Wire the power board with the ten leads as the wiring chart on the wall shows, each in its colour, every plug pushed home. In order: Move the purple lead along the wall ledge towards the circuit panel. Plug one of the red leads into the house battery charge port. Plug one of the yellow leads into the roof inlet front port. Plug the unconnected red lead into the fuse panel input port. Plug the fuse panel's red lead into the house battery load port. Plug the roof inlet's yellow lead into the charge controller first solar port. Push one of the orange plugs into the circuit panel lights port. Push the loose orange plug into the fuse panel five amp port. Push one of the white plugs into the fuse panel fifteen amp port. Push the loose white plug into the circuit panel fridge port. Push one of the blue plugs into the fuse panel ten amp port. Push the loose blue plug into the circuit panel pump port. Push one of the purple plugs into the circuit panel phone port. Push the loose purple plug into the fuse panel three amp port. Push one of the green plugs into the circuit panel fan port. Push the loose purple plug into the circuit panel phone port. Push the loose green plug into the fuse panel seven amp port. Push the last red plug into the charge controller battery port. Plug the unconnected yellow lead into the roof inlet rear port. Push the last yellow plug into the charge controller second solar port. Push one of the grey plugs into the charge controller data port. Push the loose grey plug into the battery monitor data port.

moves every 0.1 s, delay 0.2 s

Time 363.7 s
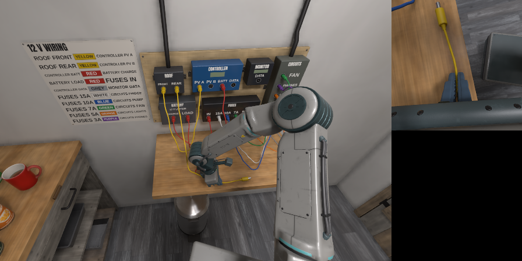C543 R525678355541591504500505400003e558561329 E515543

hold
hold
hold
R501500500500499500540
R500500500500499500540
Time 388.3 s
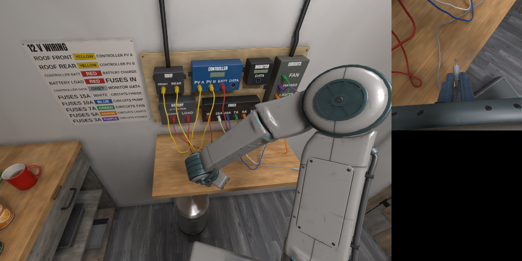C543 R522653347535584542576500435010e556539307 E515543

R494464497500480501500e495473432
R498469500500483500500e489479435
R499477501500487500500e495489456
R501482503500490500500e514498481
R503483504500492500500e532504496
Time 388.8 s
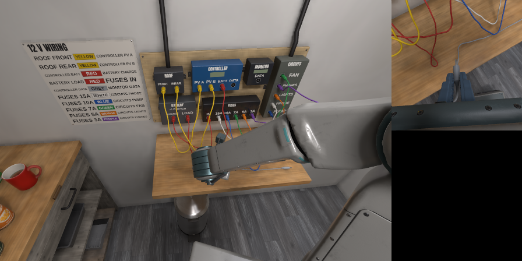C543 R517636345517584552595500469010e554525276 E515543

R503482503500492500500e540508501
R503481503500492500500e538509500
R505477508500491500500e541511499
R510467517500488500500e552518501
R517461527500487500500e554523504
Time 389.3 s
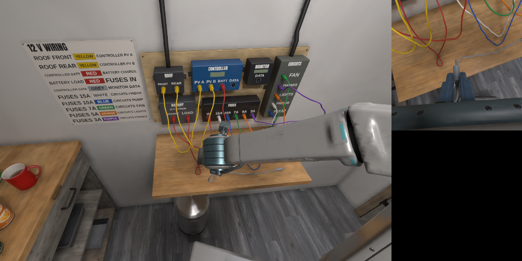C543 R518626346508584554599500485010e569527271 E515543

R521463535500489501500e543522507
R522466540501491500500
R521468542501492500500
R522471544500494500500
R521476547500496500500
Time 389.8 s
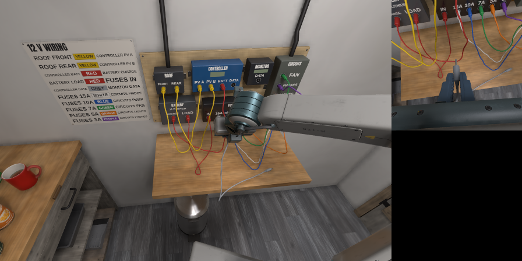C543 R527607363497584554600500505010e592537274 E515543

R519481550
R517486550501499499500
R516489549
R514492547501500500500
R511495544
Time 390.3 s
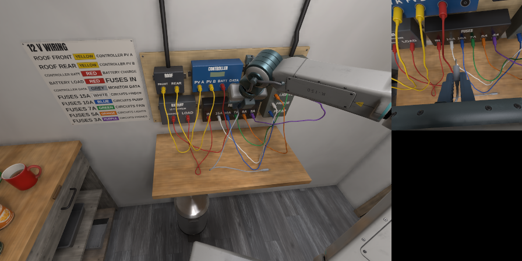C543 R537596389494584553599500511010e597546288 E515543

R506500540
R502503533
R499504526
R498503518
R498501511
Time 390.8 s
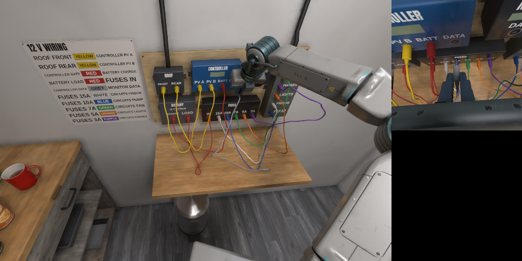C543 R541595410494584554599500511010e594553304 E515543

R499500505
hold
hold
hold
hold
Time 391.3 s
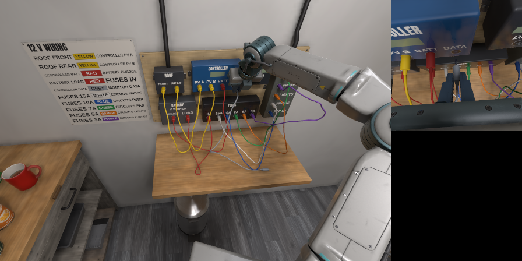C543 R541596414494584554599500511010e591556309 E515543

hold
hold
hold
R501500503
R501500506500499500500
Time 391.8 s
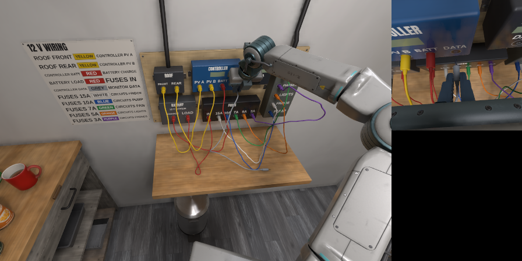C543 R541596414494584554599500511010e592556309 E515543

R500501507
R500500507
R499499506
R499500506
R500500508
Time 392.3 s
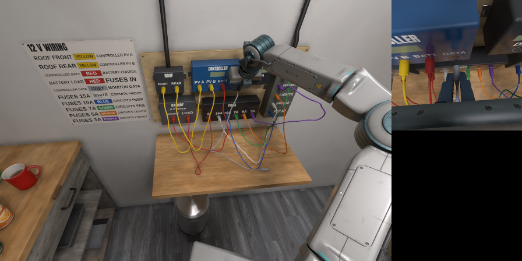C543 R541596417493584554599500512010e591557311 E515543

R499500510501500500500
R499500511
R499500511502500500500
R499500510
R499501510503500501500
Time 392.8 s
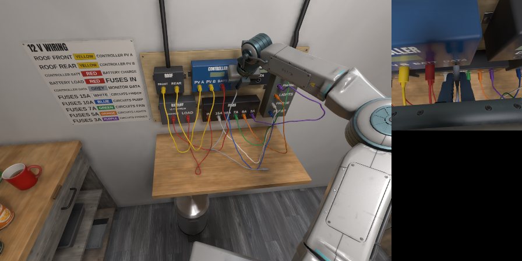C543 R540596421494584554599500512010e589559315 E515543

hold
hold
R500500502501500500500
R500500498499500500500
R500500497
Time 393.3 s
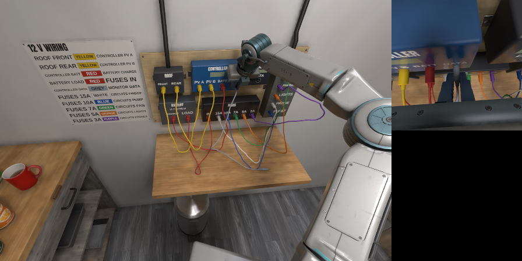C543 R540596422493584555599500512010e588559316 E515543

R500500497
hold
hold
R500500498499500500512
R500500499
R501497498
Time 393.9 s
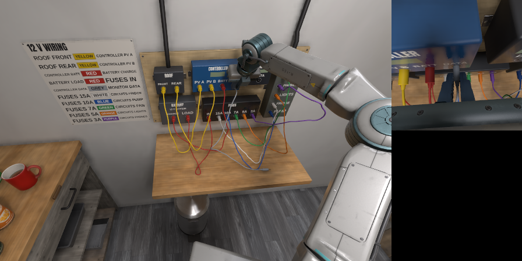C543 R540596421493584554599500512010e589559314 E515543

R501495495
R502490487
R503488478500501500503
R505491468500503500500
R507497459500506500500
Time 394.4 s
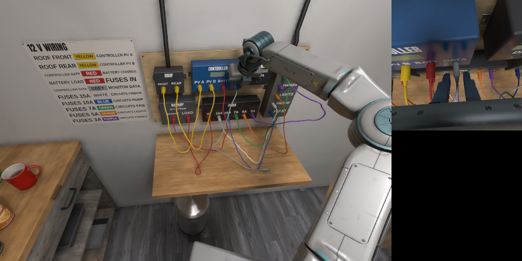C543 R541594418493584554599500512022e589557312 E515543

R511507452499510500500
R513517449499514500500
R514523453499517500500
R514527457499519500500e489476464
R515532463498523500500
